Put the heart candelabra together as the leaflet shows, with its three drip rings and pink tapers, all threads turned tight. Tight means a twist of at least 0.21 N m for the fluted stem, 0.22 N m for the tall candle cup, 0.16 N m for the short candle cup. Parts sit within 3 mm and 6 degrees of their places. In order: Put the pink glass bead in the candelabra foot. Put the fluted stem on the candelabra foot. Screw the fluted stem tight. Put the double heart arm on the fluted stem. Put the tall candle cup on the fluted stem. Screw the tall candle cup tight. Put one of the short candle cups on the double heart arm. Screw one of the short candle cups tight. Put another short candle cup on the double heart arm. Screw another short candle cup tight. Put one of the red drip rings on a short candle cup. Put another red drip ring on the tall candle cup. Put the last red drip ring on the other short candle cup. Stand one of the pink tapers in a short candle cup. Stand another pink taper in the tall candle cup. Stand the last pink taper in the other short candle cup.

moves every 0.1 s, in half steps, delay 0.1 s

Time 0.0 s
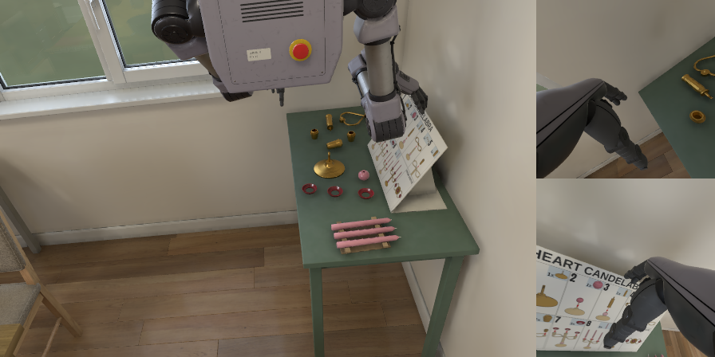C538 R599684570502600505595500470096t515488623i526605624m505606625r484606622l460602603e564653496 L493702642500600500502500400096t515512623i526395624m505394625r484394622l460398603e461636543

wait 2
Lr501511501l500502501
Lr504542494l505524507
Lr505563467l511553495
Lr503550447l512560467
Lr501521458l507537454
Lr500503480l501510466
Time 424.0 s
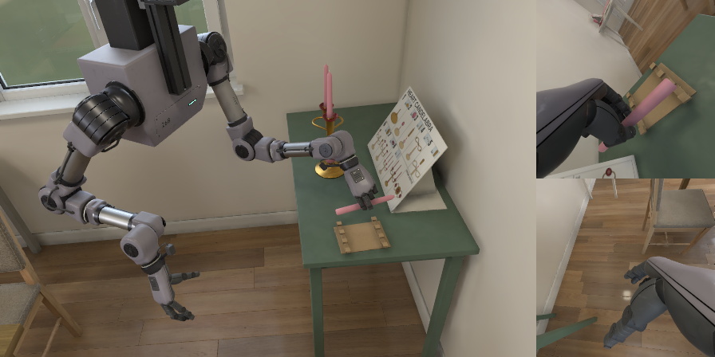C538 R420740429558576531482548414096t515488623i526605624m505606625r484606622l460602603e328681482 L556733506539592507483500598013t515469624i521441625m505441625r489460558l473462554e461699554

L523430564505480468500r500499499l500499498
L519430564505480468500
L515428567505478468500
L512428566505478468500r500499499l500499499
L510428565505480468500
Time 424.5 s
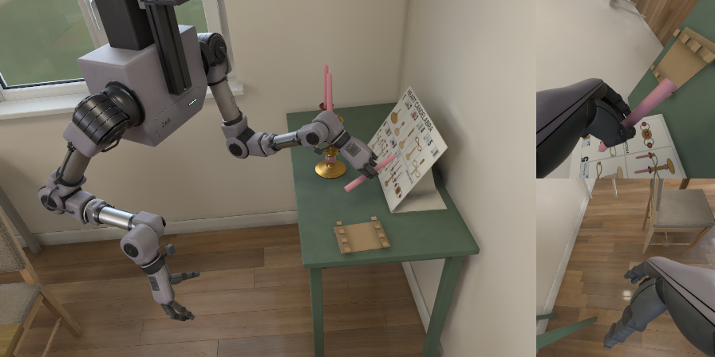C538 R420740429558576531482548414096t515488623i526605624m505606625r484606622l460602603e328681482 L562714524561576521465503594013t515469624i521441625m505441625r488458557l472461551e455701562

L508430567505480468500
L506434568505480471500
L504434567505480471500
L501438567505480468500
L499442568507480467500
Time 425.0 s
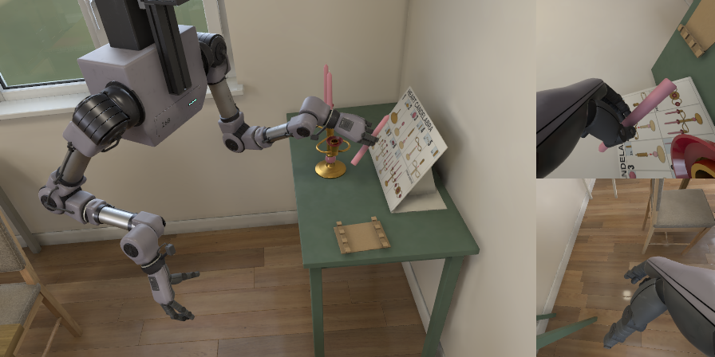C538 R420740429558575531482548414096t515488623i526605624m505606625r484606622l460602603e328681482 L565694543575556536450511586013t515469624i521441625m505441625r488457556l472460550e451702573

L496446567508484466500
L494452567511488466500
L484462559514492467500
L474470548517498467500
L462478533518506469500
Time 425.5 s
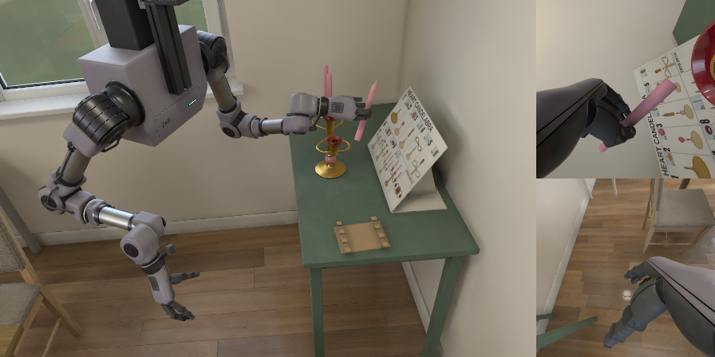C538 R420740429558575531482549414096t515488623i526605624m505606625r484606622l460602603e328681481 L563679561582528550444521580013t515469624i521441625m505441625r488457556l472460550e447698595

L454482514520512472500
L447486496521516474500
L448490484522518476500
L447494475522518478500
L450500471521520481500
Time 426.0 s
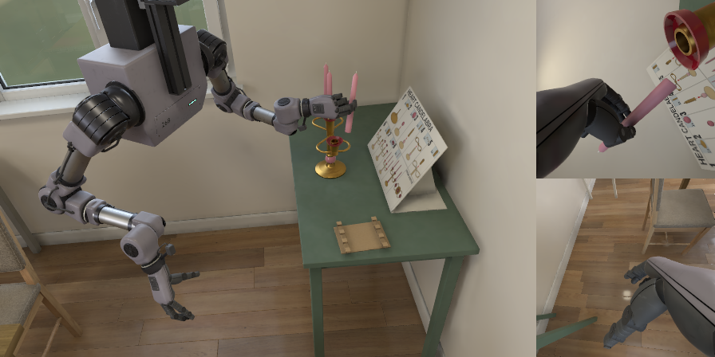C538 R420740429558575531482548414096t515488623i526605624m505606625r484606622l460602603e328681482 L550673563591497542459517589013t515469624i521441625m505441625r488457556l472460550e441685620

L449506466524522482500
L449508466525522483500
L459510474518518488500
L470510479513514491500
L486506490508506494500
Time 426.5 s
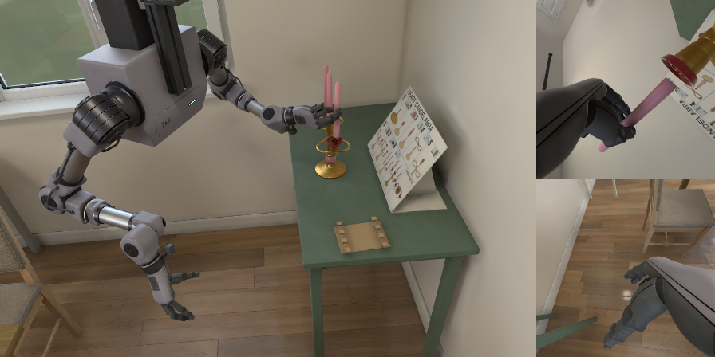C538 R420740429558576531482548414096t515488623i526605624m505606625r484606622l460602603e328681482 L537674553595476522478503598013t515469624i521441625m505441625r488457556l472460550e438677630

L498500497
hold
Lt503481494
L500500500
L500508500
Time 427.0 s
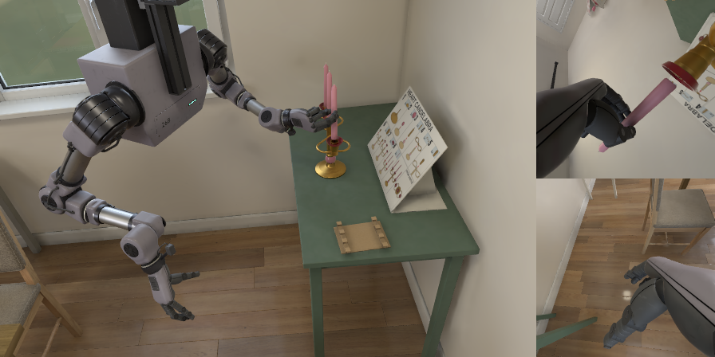C538 R420740429558576530482548414096t515488623i526605624m505606625r484606622l460602603e328681482 L535675552595473519481500598013t515469624i521441625m505441625r488457556l472460550e437676630

L503514501
L503510501
hold
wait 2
L500500500502500499500
L500500500503500501500
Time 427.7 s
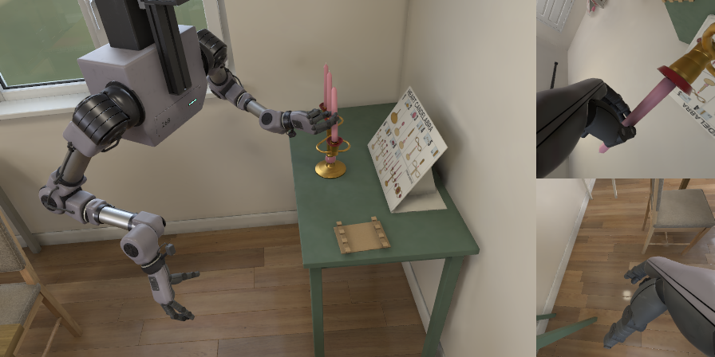C538 R420740429558576530482548414096t515488623i526605624m505606625r484606622l460602603e328681482 L536677552595473519481500598013t516469624i521441625m505441625r488457556l472460550e437677630

hold
L500502500503500501500
hold
L500504500
L500506500
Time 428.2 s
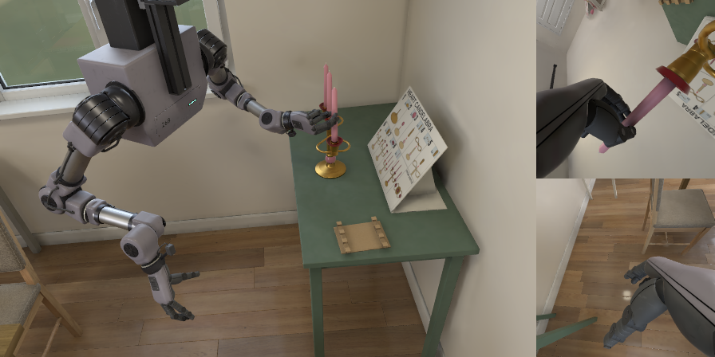C538 R420740429558576530482548414096t515488623i526605624m505606625r484606622l460602603e328681482 L536677552595473518481498598013t516469624i521441625m505441625r488457556l472460550e437677630

L500510500
L500512500
L500512500
L500512500
L500510500
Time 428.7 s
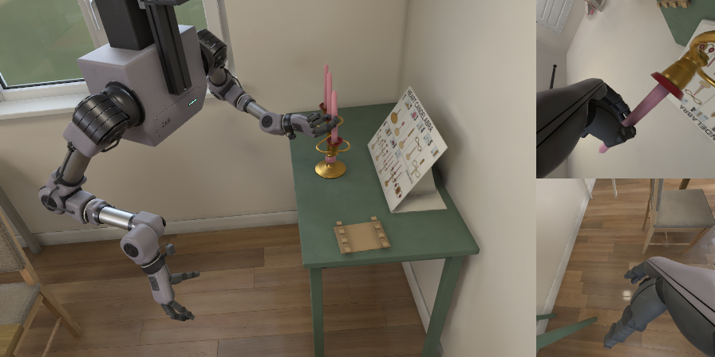C538 R420740429558576530482548414096t515488623i526605624m505606625r484606622l460602603e328681482 L535680552595473518481498598013t516469624i521441625m505441625r488457556l472460550e436677629

L500510500
L500512500
L500512500
L500512500
L500512500
